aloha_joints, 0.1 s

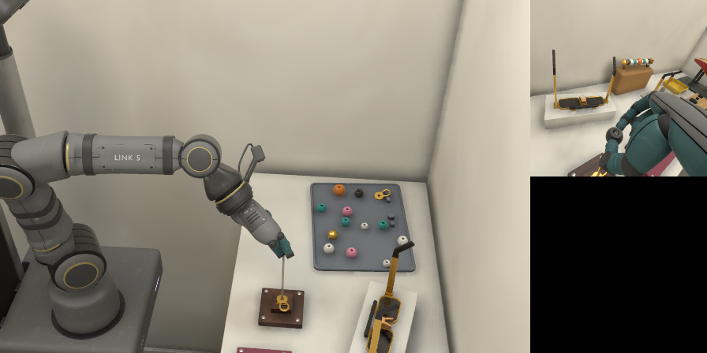R joints -29 -20 -27 109 -38 52 84, 465 -65 986, 40 23 -88, 51 -86 0, 9, tips 15 23 91, 15 51 92, 6 38 53. Torso joints 342. Base. Camera 489 -868 1824, -6 76 -65, 100 7 0
[-0.512, -0.347, -0.463, 1.908, -0.655, 0.907, 1.463, 0.11, 0.015, 0.023, 0.091, 0.015, 0.051, 0.092, 0.006, 0.038, 0.053, 0.342, 0.000, 0.000, 0.000]

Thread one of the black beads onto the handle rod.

[-0.462, -0.340, -0.452, 2.083, -0.726, 0.747, 1.571, 0.00, 0.015, 0.026, 0.088, 0.016, 0.044, 0.089, 0.006, 0.038, 0.053, 0.342, 0.000, 0.000, -0.001]
